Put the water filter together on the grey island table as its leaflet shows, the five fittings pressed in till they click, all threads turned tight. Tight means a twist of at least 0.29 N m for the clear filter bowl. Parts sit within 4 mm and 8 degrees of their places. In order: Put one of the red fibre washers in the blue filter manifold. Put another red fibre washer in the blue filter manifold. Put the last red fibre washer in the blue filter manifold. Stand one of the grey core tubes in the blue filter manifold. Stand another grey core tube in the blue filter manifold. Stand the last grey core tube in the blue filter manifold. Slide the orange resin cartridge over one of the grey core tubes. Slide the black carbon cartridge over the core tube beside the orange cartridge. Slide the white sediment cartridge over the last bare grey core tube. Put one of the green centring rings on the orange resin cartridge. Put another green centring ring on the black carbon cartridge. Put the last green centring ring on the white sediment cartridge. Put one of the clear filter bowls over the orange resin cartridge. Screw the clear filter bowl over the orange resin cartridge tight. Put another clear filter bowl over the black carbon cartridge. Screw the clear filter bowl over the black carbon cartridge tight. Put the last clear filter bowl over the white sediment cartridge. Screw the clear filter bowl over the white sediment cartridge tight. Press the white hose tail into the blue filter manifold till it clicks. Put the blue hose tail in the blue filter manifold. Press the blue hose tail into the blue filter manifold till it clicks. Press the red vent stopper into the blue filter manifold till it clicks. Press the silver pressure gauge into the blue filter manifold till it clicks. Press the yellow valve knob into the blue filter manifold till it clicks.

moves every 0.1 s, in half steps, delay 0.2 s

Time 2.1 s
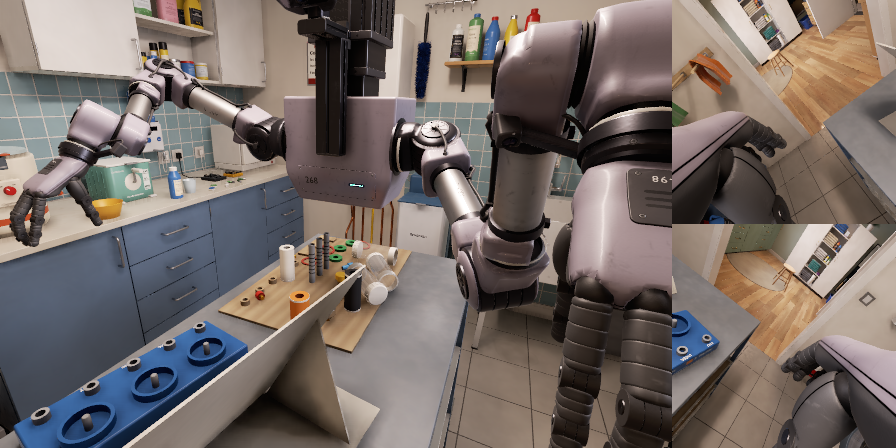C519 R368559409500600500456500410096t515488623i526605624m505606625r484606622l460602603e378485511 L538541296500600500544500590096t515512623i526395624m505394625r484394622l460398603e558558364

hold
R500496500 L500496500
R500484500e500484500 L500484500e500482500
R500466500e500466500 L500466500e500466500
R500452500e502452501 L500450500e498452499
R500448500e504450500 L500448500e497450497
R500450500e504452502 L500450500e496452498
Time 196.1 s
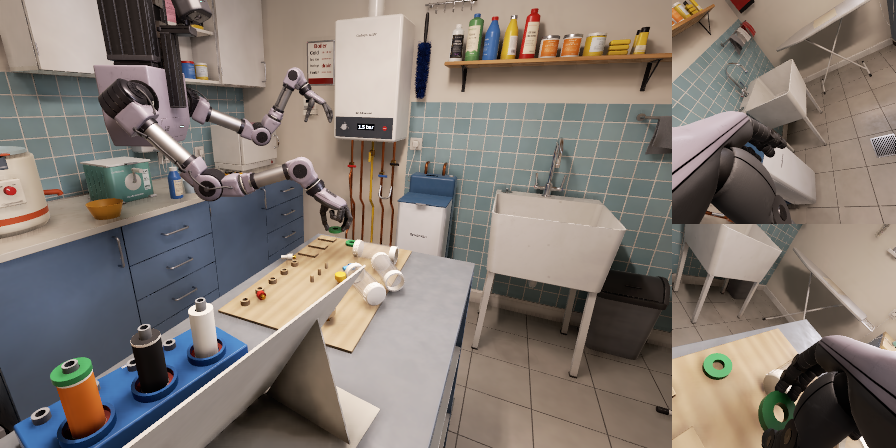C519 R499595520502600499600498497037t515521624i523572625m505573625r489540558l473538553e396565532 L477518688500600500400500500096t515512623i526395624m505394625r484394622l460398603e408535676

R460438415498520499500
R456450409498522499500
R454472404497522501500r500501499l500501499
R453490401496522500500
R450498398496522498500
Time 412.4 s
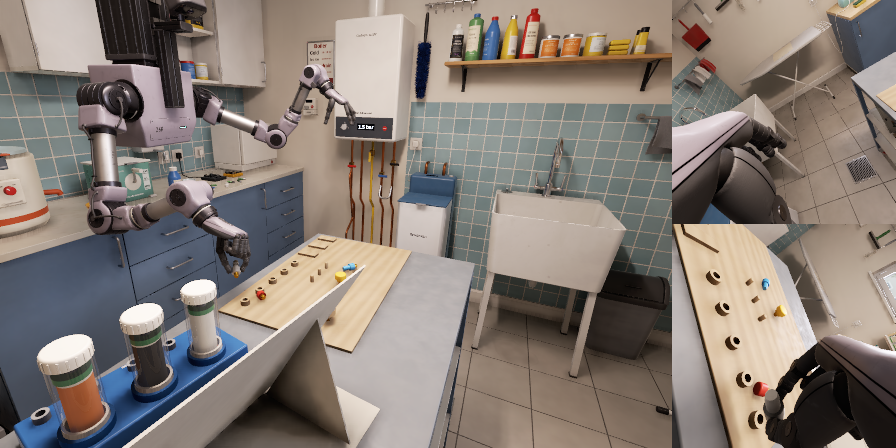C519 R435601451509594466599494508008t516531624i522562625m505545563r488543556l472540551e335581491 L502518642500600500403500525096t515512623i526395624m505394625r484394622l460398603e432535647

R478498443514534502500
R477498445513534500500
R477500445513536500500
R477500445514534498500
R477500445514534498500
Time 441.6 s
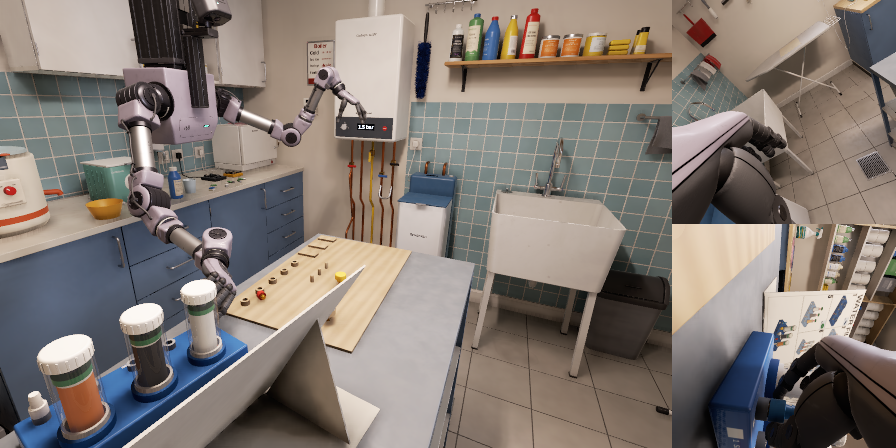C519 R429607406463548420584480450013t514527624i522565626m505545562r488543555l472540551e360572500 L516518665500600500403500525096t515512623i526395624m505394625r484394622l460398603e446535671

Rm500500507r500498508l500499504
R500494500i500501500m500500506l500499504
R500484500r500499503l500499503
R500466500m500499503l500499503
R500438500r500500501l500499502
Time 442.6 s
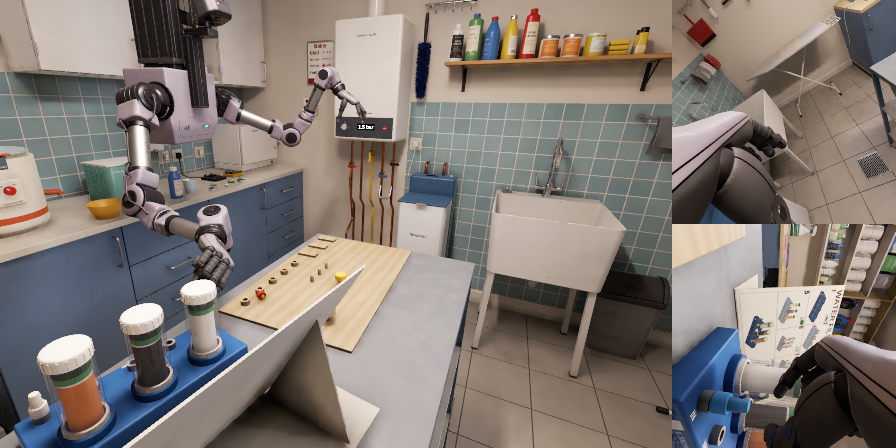C519 R429590406462550422583480447015t515525624i522568626m505543574r489540566l473538560e357570497 L516518665500600500403500525096t515512623i526395624m505394625r484394622l460398603e446535671

R501458498525524485500
R499480497525524483500
R500492496524524482500
R499494493522524481500
R498496495523522480500
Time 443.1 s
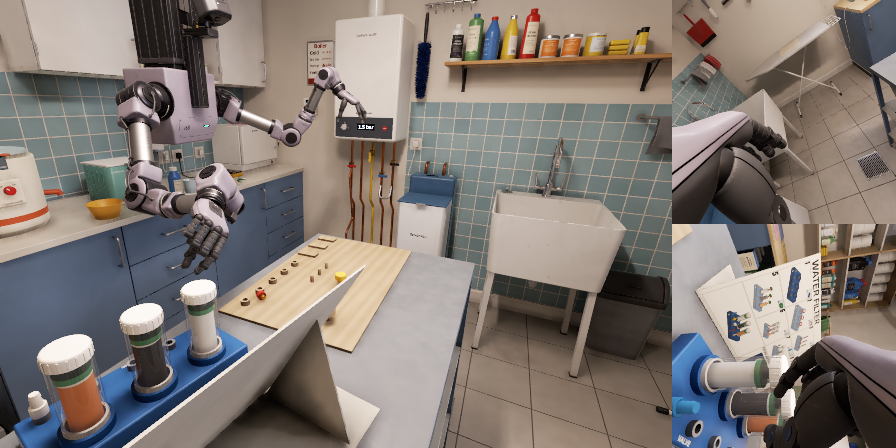C519 R429575406458570442569483430016t515525624i522568626m505544574r489540566l473538560e365564491 L516518665500600500403500525096t515512623i526395624m505394625r484394622l460398603e446535671

R497496497523522480500
R497498497521524479500
R498496495519524478500
R495498496517522477500
R497498497518522475500
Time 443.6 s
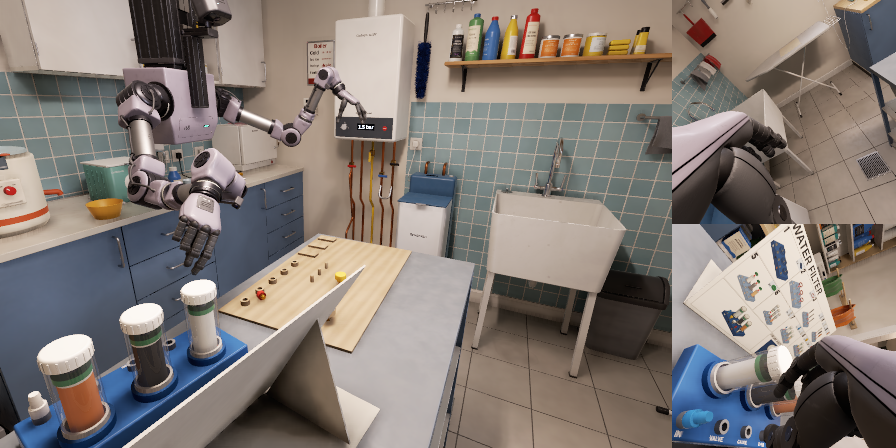C519 R429575406463587467550488414016t515525624i522568626m505544574r489540566l473538560e370558487 L516518665500600500403500525096t515512623i526395624m505394625r484394622l460398603e446535671

R495498496518522475500
R495496496516524474500
R495498497514524474500
R495500497513522473500
R495500497511522472500
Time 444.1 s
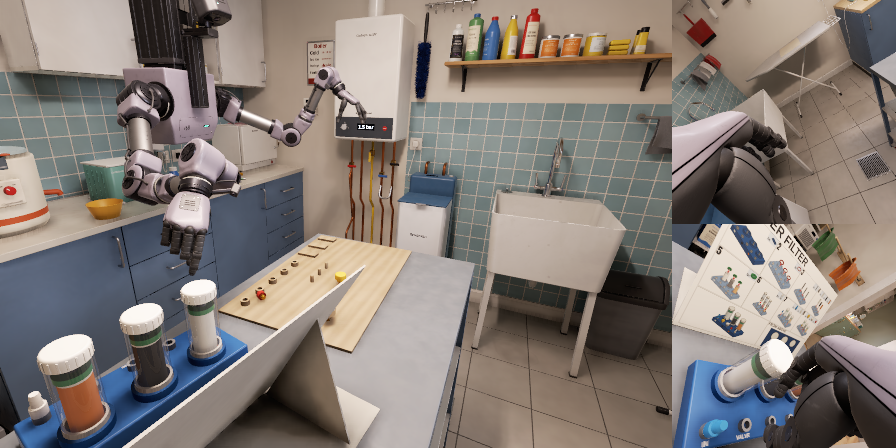C519 R428575405479597487528494404016t515525624i522568626m505544574r489540566l473538560e369554482 L516518665500600500403500525096t515512623i526395624m505394625r484394622l460398603e446535671

R495502497511522472500
R495508497511522472500
R495524497509522471500
R494550499507522470500
R495572502506520472500
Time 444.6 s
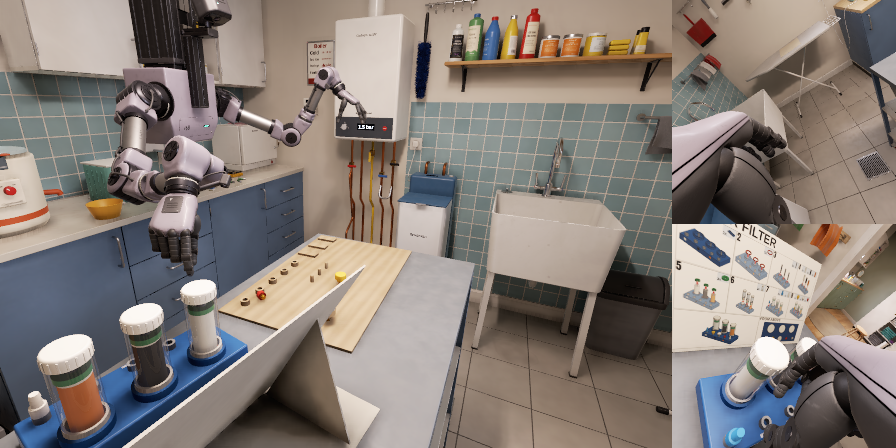C519 R428576405503600500507499400016t515525624i522568626m505544574r489540566l473538560e362552478 L516518665500600500403500525096t515512623i526395624m505394625r484394622l460398603e446535671

R494586499504516478500
R496580500502512486500
R499558502502506492500
R500534500500502496500
hold
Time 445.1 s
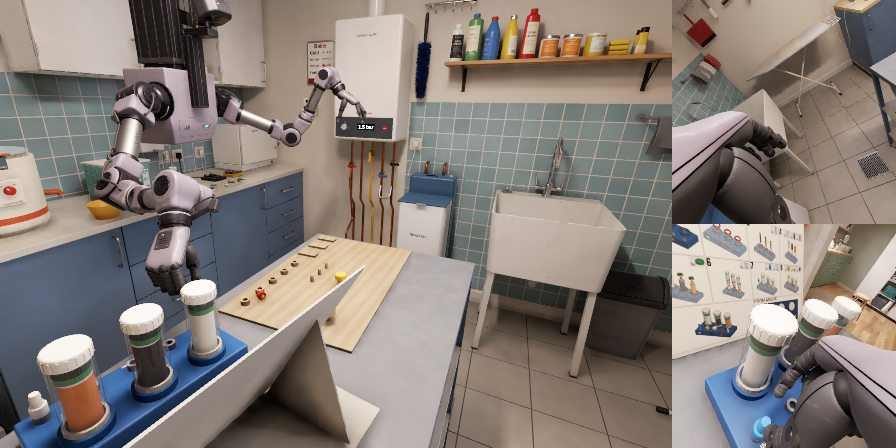C519 R427593405524597502491504400016t515525624i522568626m505544574r489540566l473538560e353557480 L516518665500600500403500525096t515512623i526395624m505394625r484394622l460398603e446535671

R500504500
hold
hold
hold
R500514500
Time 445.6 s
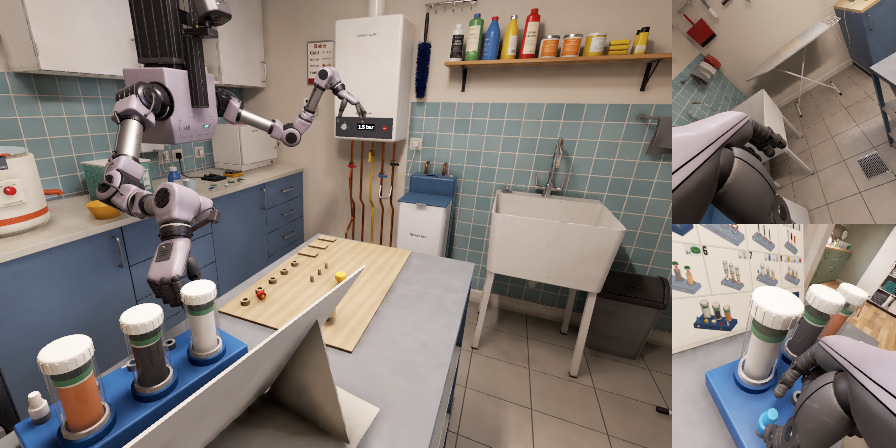C519 R427598405526597502490505401016t515525624i522568626m505544574r489540566l473538560e353558481 L516518665500600500403500525096t515512623i526395624m505394625r484394622l460398603e446535671

R500528500
R499538502
R500540500t500501500i500498500
R498532499t500505500i500495500
R500520500
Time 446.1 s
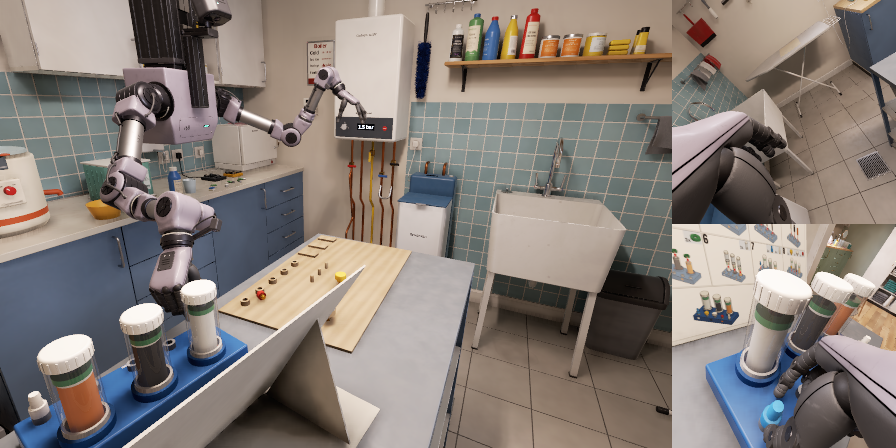C519 R427604405526597502491505401016t515525624i522568626m505544574r489540566l473538560e354560483 L516518665500600500403500525096t515512623i526395624m505394625r484394622l460398603e446535671

Rt500504500i500495500
R500502500t500504500i500495500
Rt500502499i500497499
Rt501509497i499490496m500500498r500500498l500500498
Rt502517494i499484493m500500497r500500497
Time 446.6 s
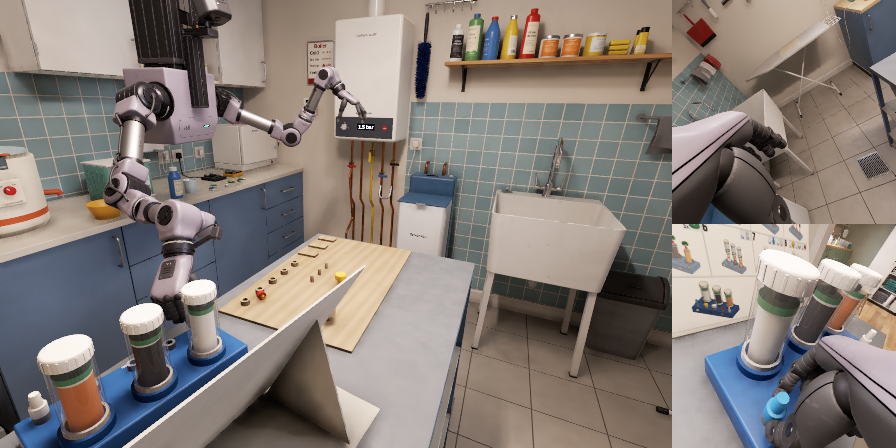C519 R427607405526597502491505401009t515529624i522562626m505544574r489540566l473538560e355561484 L516518665500600500403500525096t515512623i526395624m505394625r484394622l460398603e446535671

Rt502519494i498482493m500500497l500500497
Rt503521493i498479491m500500497r500500497
R500506500t504525490i498475488m500500497r500500497l500500498
R500512500t505526490i498474488m500500497l500500498
R500516500t505523492i498477490m500500497r500500497l500500498
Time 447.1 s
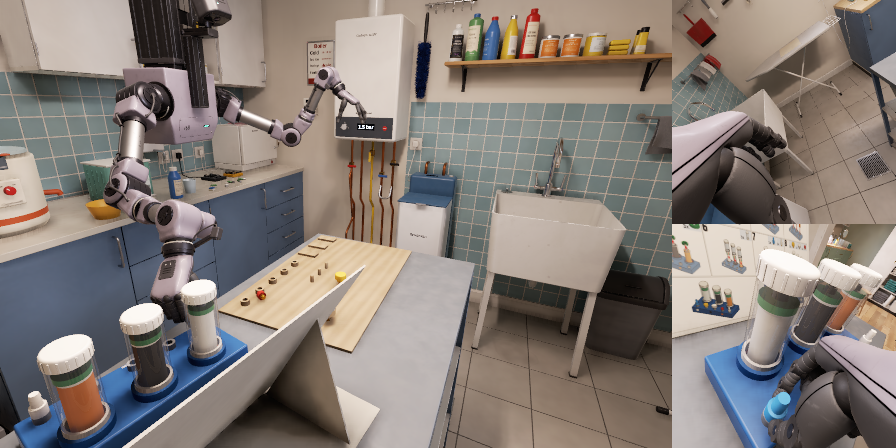C519 R427607405526597502491504401006t513532623i522561625m505544570r489540562l473538557e355561484 L516518665500600500403500525096t515512623i526395624m505394625r484394622l460398603e446535671

R497520501t506525491i498475489m500500497l500500498
R497524503t506527490i498475488m500500497r500501497l500501498
R496526505
R497526507501502503500m500500497r500501498l500501498
R497526507
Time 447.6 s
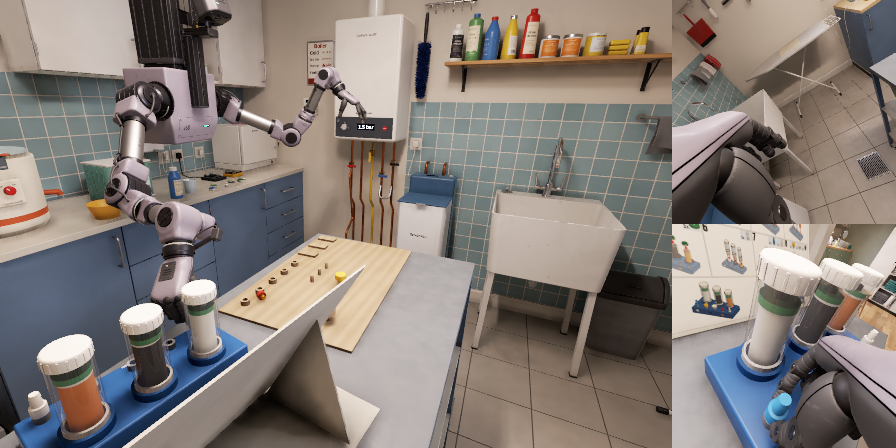C519 R428608405527596501491504401006t511531623i522559624m505544565r488541558l473538553e355561485 L516518665500600500403500525096t515512623i526395624m505394625r484394622l460398603e446535671

R495528506
R494528508502500501500m500501499r500502499l500501499
hold
hold
R497506503
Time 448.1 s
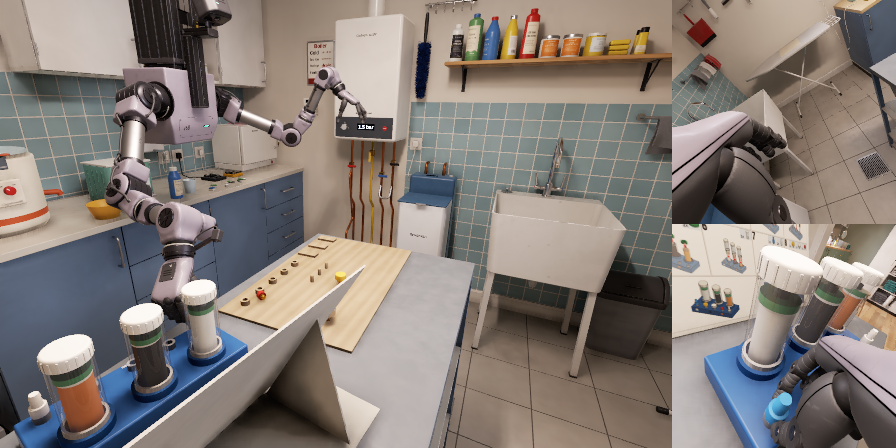C519 R428608405527596501490504401006t510531623i521559624m505544563r488542556l472539551e355561485 L516518665500600500403500525096t515512623i526395624m505394625r484394622l460398603e446535671

R496508505t507525491i498479490
R497504503t507523492i499479491
R496498500t507522492i499480491
R496498500t506521493i498480491
Rt506520493
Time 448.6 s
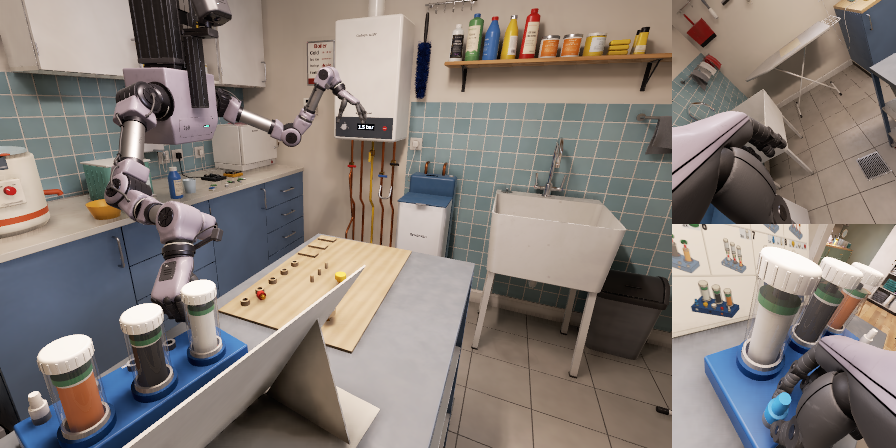C519 R427608405526597502490505401006t511531623i522560625m505545562r488543556l472540551e356561485 L516518665500600500403500525096t515512623i526395624m505394625r484394622l460398603e446535671

Ri498481492
Rt505519494
hold
hold
R497496501
R498494499
R496494498
hold
hold
R500500500
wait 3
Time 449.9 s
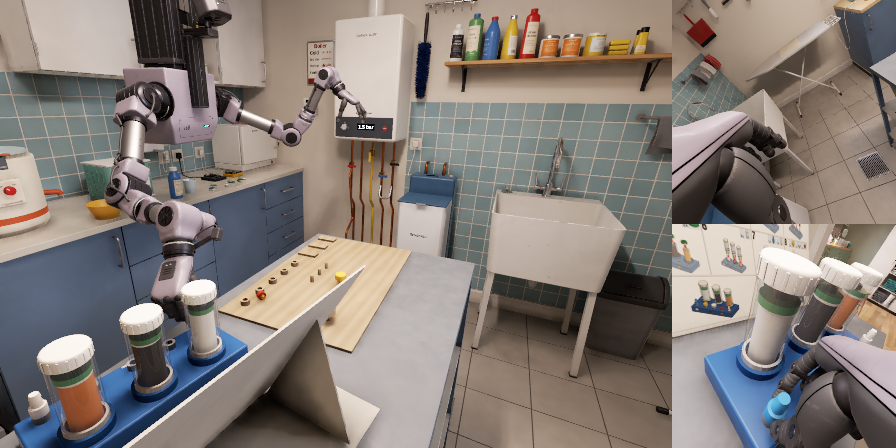C519 R427608405526597502490505401006t511532623i522560625m505545562r488543556l472540551e356561485 L516518665500600500403500525096t515512623i526395624m505394625r484394622l460398603e446535671

R500500500
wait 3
Rt505517495
R498498499t502508498i499491497
R496494498t500500499i500501500
Rt500499500
R498494499
Ri500501500
Rt500499500
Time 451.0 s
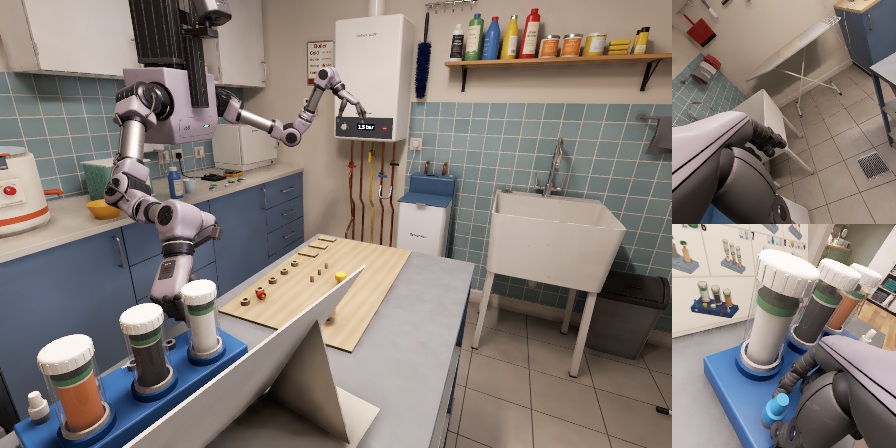C519 R427607405526597502490505401009t510530623i522562625m505545562r488543556l472540551e355561484 L516518665500600500403500525096t515512623i526395624m505394625r484394622l460398603e446535671

Rt500496500i500504500
hold
Rt502497500m500499503r500499503l500499502
Rt503499500m500499506r500498506l500499504
Rt504500500i500501500m500500507r500497507l500499504
Rm500500506r500498506l500499505
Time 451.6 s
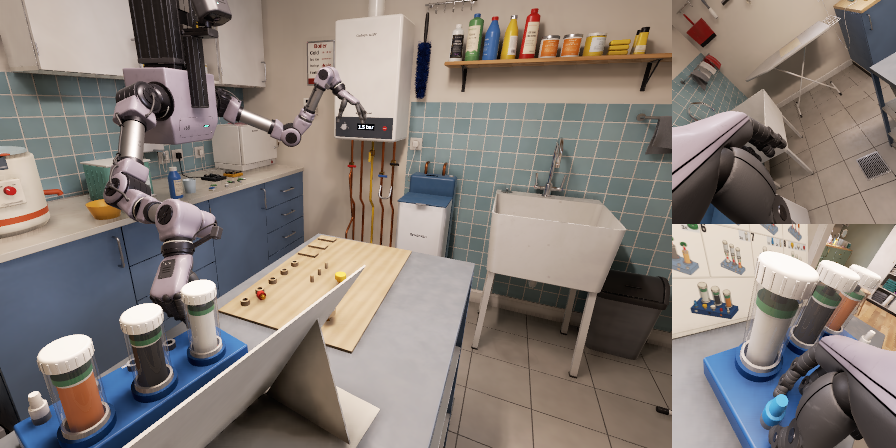C519 R427607405526597502490505401014t510526624i522566625m505544563r488543556l472540552e355561484 L516518665500600500403500525096t515512623i526395624m505394625r484394622l460398603e446535671

R500492500t502500501m500500506r500499504l500499504
R500480500r500500503l500499503
R500456500l500500502
R500432500i500501500m500500501l500500501
R500414500500498500500t500499500
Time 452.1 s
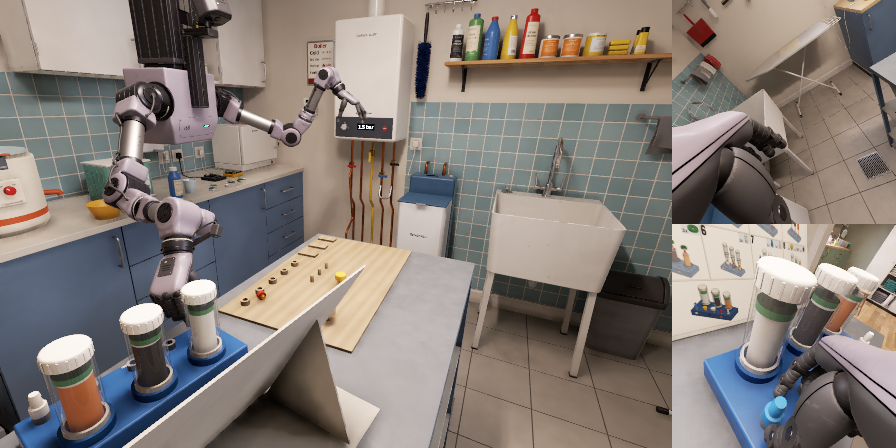C519 R427605405526597502490504401015t515526624i522567625m505544573r489540565l473538558e355560484 L516518665500600500403500525096t515512623i526395624m505394625r484394622l460398603e446535671

R501410503501496503500i500501500
R506424507500490504500
R509448513501482507500
R513470519499472511500
R514488522497468512500
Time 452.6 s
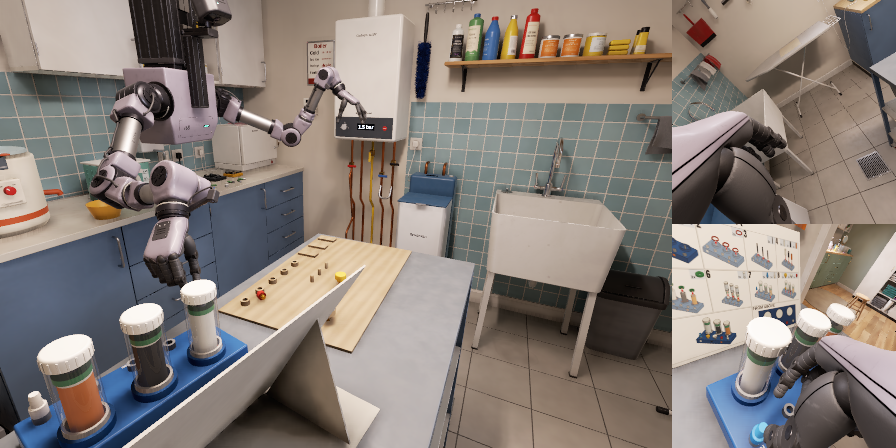C519 R428585406524597502493504400016t515525625i522568625m505544574r489540566l473538559e351554478 L516518665500600500403500525096t515512623i526395624m505394625r484394622l460398603e446535671

R517498525497466512500
R516500527496464514500
R517498525496464514500
R516500527494464513500
R516502527492464512500
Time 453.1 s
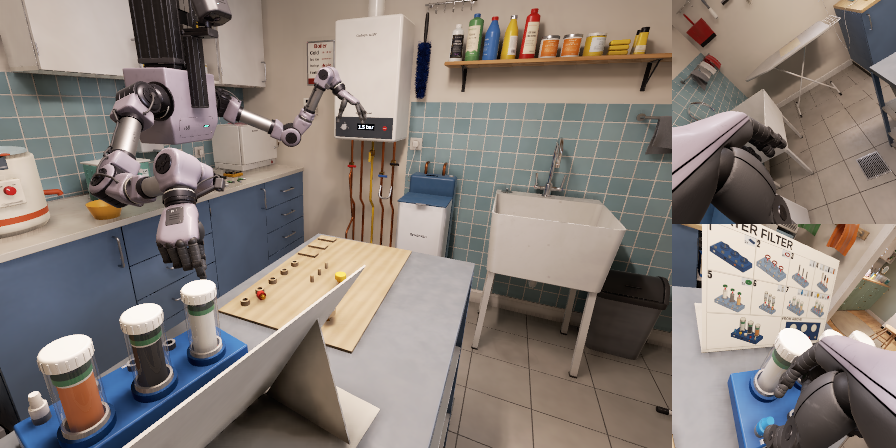C519 R431581412513599505521502402016t515525625i522568625m505544574r489540566l473538559e352554477 L516518665500600500403500525096t515512623i526395624m505394625r484394622l460398603e446535671

R516502527492466512500
R516500527493466510500
R516498527491464509500
R514500526491464509500
R516500527491466509500
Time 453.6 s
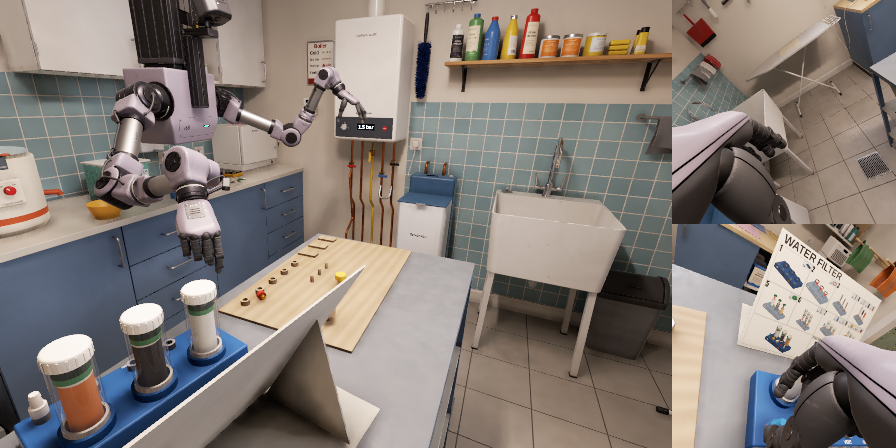C519 R435581419500600501551500414016t515525625i522568625m505544574r489540566l473538559e353556479 L516518665500600500403500525096t515512623i526395624m505394625r484394622l460398603e446535671

R515500529490466508500
R515502529488464508500
R513502528489464506500
R513500528489464506500
R513500528489466506500
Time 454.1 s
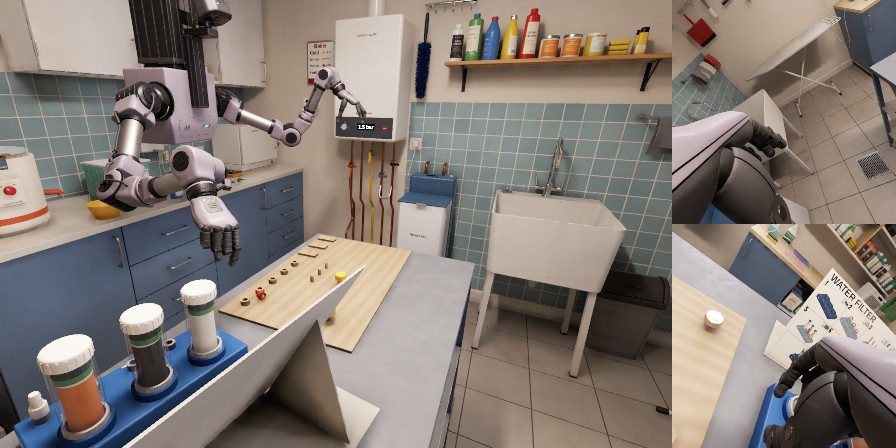C519 R438581426494599490576498435016t515525625i522568625m505544574r489540566l473538559e353558481 L516518665500600500403500525096t515512623i526395624m505394625r484394622l460398603e446535671

R513500528487464505500
R513502528488464503500
R512502527488464503500
R513500530487466500500
R513500530487466500500
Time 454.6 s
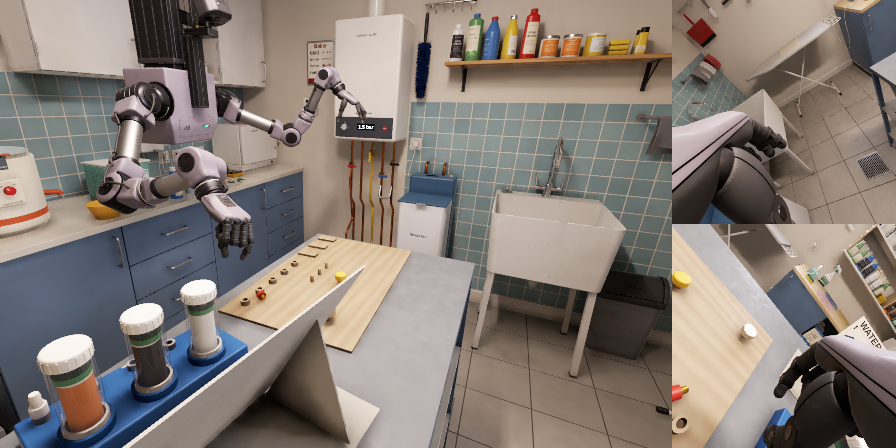C519 R442581432494597476593496463016t515525625i522568625m505544574r489540566l473538559e351560483 L516518665500600500403500525096t515512623i526395624m505394625r484394622l460398603e446535671

R512502527487464500500
R512500526487464499500
R510500527487466499500
R511502529488464497500
R512508527489464495500
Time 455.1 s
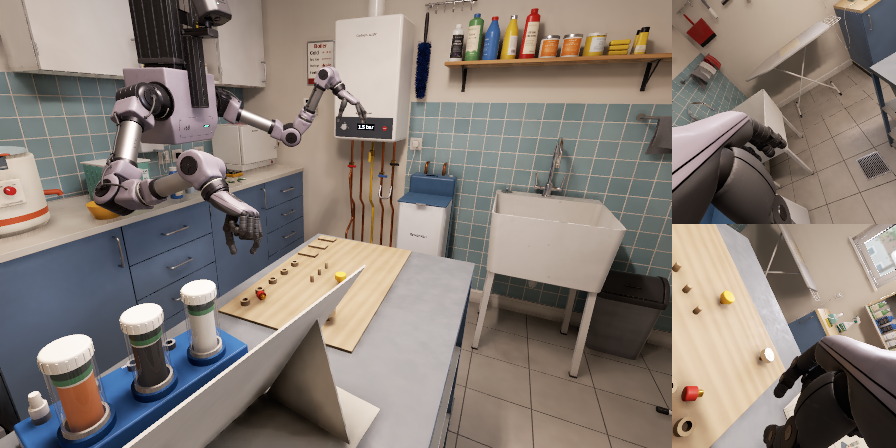C519 R446581439504593463600494495016t515525625i522568625m505544574r489540566l473538559e348562484 L516518665500600500403500525096t515512623i526395624m505394625r484394622l460398603e446535671

R510520527487464494500
R510544527487466494500
R510572527489466495500
R510588522491470496500
R506590516494478495500
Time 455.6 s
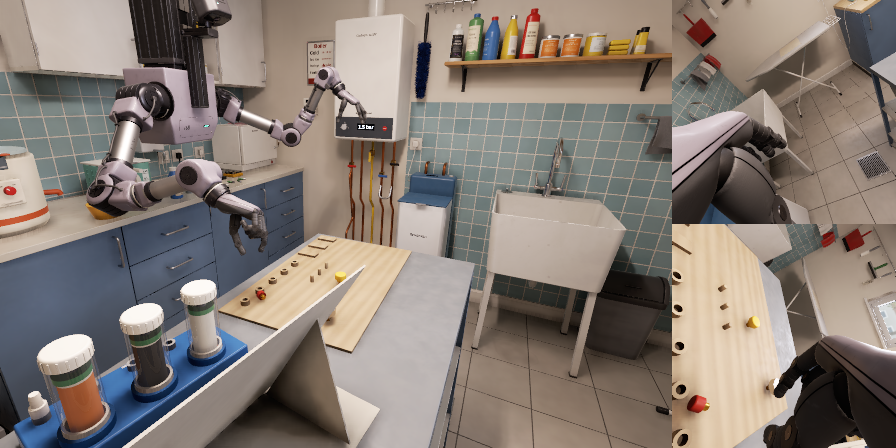C519 R449585446520588456596492528016t515525625i522568625m505544574r489540566l473538559e343563485 L516518665500600500403500525096t515512623i526395624m505394625r484394622l460398603e446535671

R504574511495486496500
R501554507
R501528503498496499500
R500510500500498500500
hold
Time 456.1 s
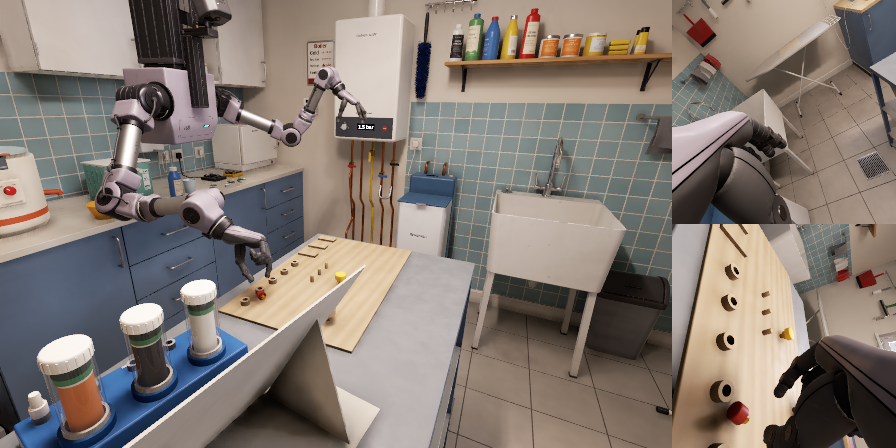C519 R451605450531584456589491545016t515525625i522568625m505544574r489540566l473538559e343569493 L516518665500600500403500525096t515512623i526395624m505394625r484394622l460398603e446535671

hold
hold
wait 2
R499500497
hold
hold
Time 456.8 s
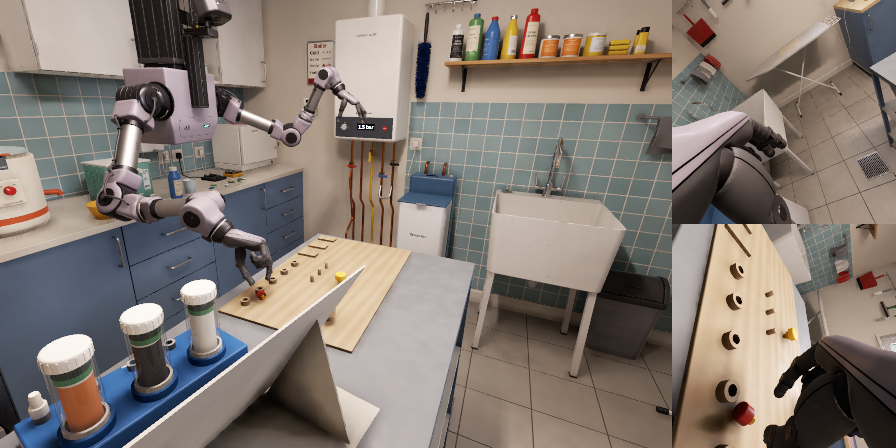C519 R451606450531584456589491546016t515525625i522568625m505544574r489540566l473538559e343569493 L516518665500600500403500525096t515512623i526395624m505394625r484394622l460398603e446535671

hold
R500506500498500499500
R502516501
R501530503497502497500
R503538503497502497500
R501538503
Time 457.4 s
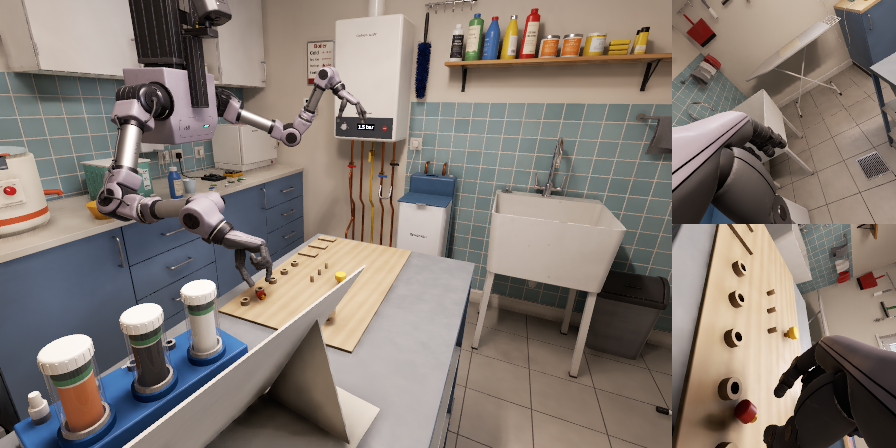C519 R451608450531584455588491546016t515525625i522568625m505544574r489540566l473538559e343570494 L516518665500600500403500525096t515512623i526395624m505394625r484394622l460398603e446535671

R502530501t501503500i500499500
R500520500t501506500i500496500
R498514499t500506500
Rt500505500i500496500
Rt500505500i500495500
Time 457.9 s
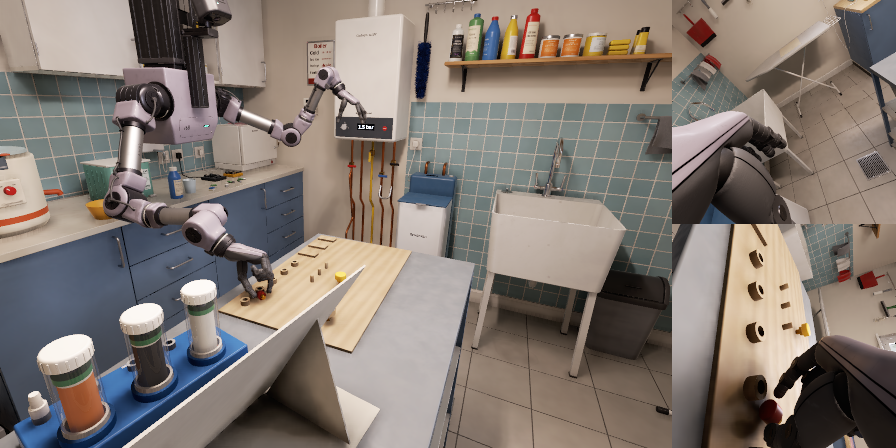C519 R451616450532583454589491545013t515527625i522567625m505544574r489540566l473538559e344573497 L516518665500600500403500525096t515512623i526395624m505394625r484394622l460398603e446535671

Rt500501500i500499500
Rt501508498i500493498m500500499r500500499
Rt502515495i499486495m500500497r500500497l500500497
Rt502520492i498481492
R500498500t502519493m500500497r500500497
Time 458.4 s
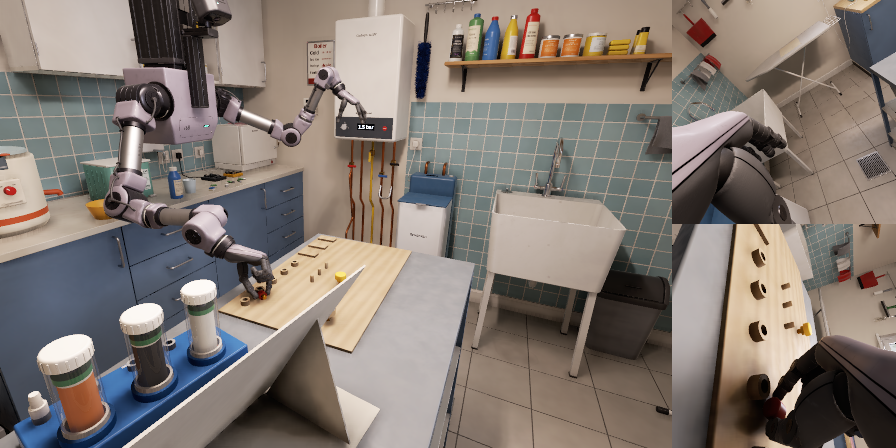C519 R451617450532583454589491545008t515531625i522563626m505544574r489540566l473538559e344573498 L516518665500600500403500525096t515512623i526395624m505394625r484394622l460398603e446535671

R500488500t503519493i498480492m500500497r500500497l500500498
R500470500t505519494m500500497l500500498
R501442498502504501500m500500497r500500497l500500498
R499416493505510503500
R500398487508518506500m500500497r500501497l500501498
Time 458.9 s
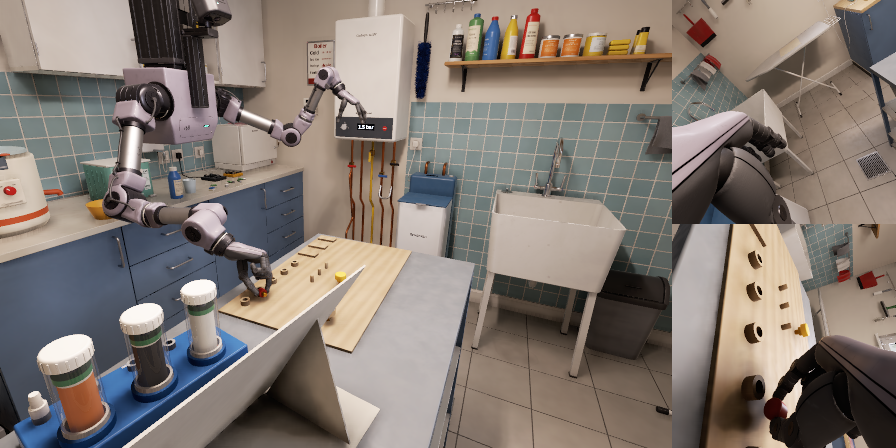C519 R451614450532583454589490545005t512533624i522562625m505544569r489540561l473538555e344572497 L516518665500600500403500525096t515512623i526395624m505394625r484394622l460398603e446535671

R500390480514524509500
R501388478518530508500m500500497r500501498l500501498
R499384478518532508500
R498390477518532508500
R498396475521532507500t506518494i498483493m500501499r500501499l500501499
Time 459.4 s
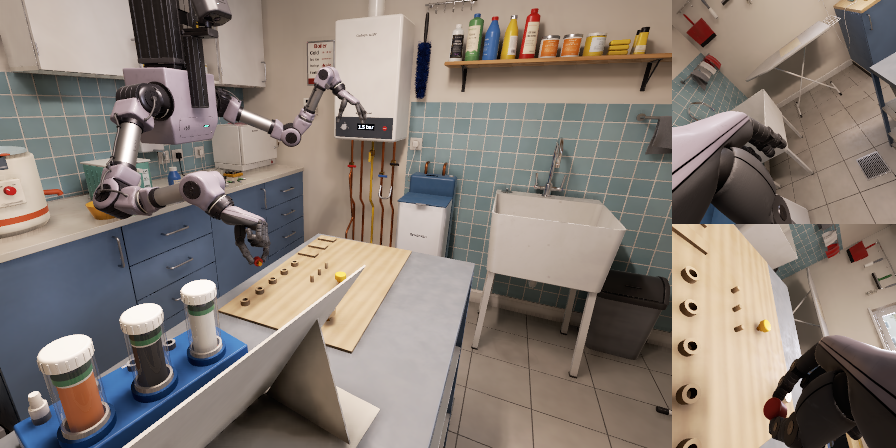C519 R451588447520589458596492528005t513533624i522562625m505544565r488541557l473539553e345565487 L516518665500600500403500525096t515512623i526395624m505394625r484394622l460398603e446535671

R498418475522534506500t506519493i498481492
R498440475520534505500t506514496i499486496m500501499r500502499l500501499
R498472477521532503500t506516495i499484495
R497488474522532501500t505510497i499490497
R497498474520534500500t503509498i499490497
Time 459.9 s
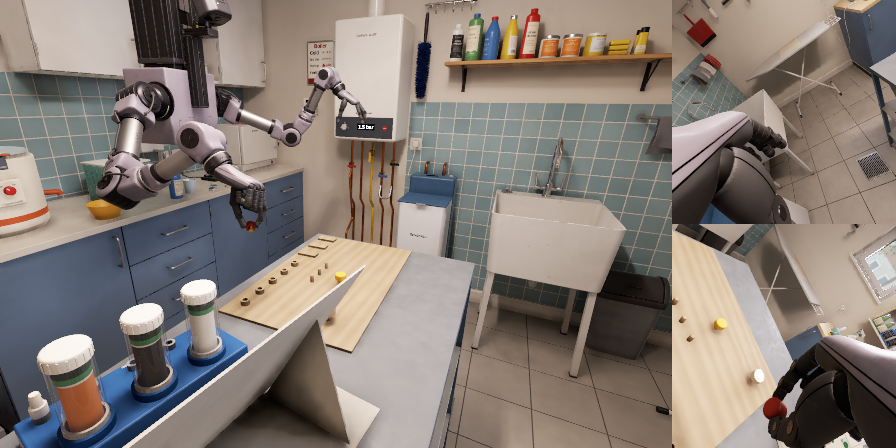C519 R449565441504596471600495497006t514533624i522562625m505545563r488542556l472540551e356555479 L516518665500600500403500525096t515512623i526395624m505394625r484394622l460398603e446535671

R497500474520534500500
R496500476521532499500i499489496
R494500475520532496500i499490497
R495500473518534495500t501510497i499491497
R494500475519534493500
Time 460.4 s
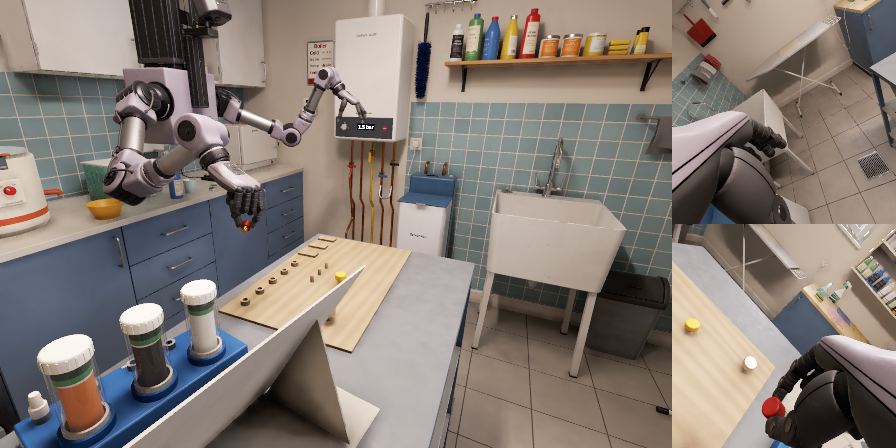C519 R448563435498600490594498467007t516532625i522563626m505545563r488543555l472540551e360552478 L516518665500600500403500525096t515512623i526395624m505394625r484394622l460398603e446535671

R494498475519532493500
R494500475517532492500
R495500478518530491500
R494500480515528492500
R494500484510520493500
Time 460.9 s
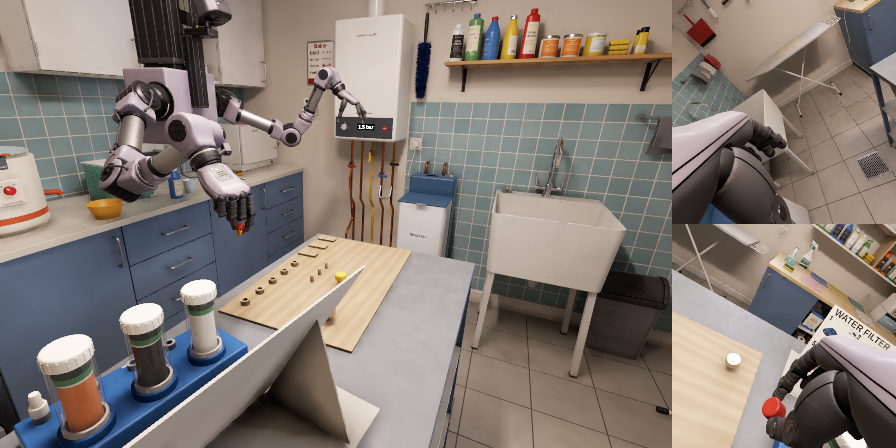C519 R447563429504600508580501440007t515532624i522563626m505545563r488543555l472540551e360549476 L516518665500600500403500525096t515512623i526395624m505394625r484394622l460398603e446535671

R498502490506512496500
R500502496503506497500
hold
hold
B501500499
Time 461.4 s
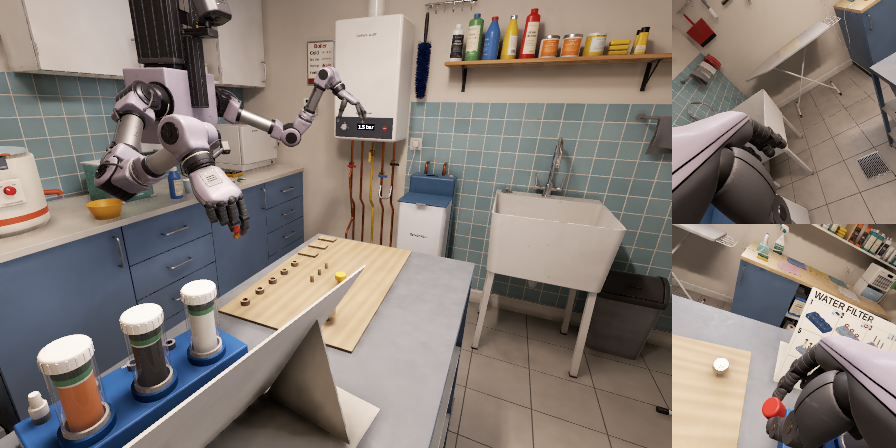C519 R446563426511598515569503428007t515532624i522563626m505545563r488543555l472540551e358548474 L516518665500600500403500525096t515512623i526395624m505394625r484394622l460398603e446535671

B507501491
B518502476
B532502459
R501496498 B544502445
B551502437
